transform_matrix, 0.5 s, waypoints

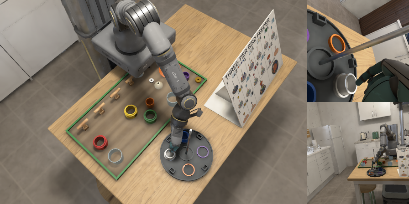R 477 -229 63, -23 -16 -96, 55 -84 0, 32, tips 12 9 104, 12 70 106, 5 36 60. Base. Camera 667 -472 1001, -35 32 -88, 76 65 -7
matrix: 0.803 0.548 -0.234 0.477 0.525 -0.836 -0.157 -0.229 -0.282 0.003 -0.959 0.063; gripper: 0.032; thumb: 0.012 0.009 0.104; index: 0.012 0.070 0.106; middle: 0.005 0.036 0.060
base: 0.000 0.000 0.000

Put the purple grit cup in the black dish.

matrix: 0.546 0.803 -0.241 0.385 0.733 -0.597 -0.327 -0.051 -0.406 0.002 -0.914 0.081; thumb: 0.013 0.008 0.105; middle: 0.005 0.037 0.062
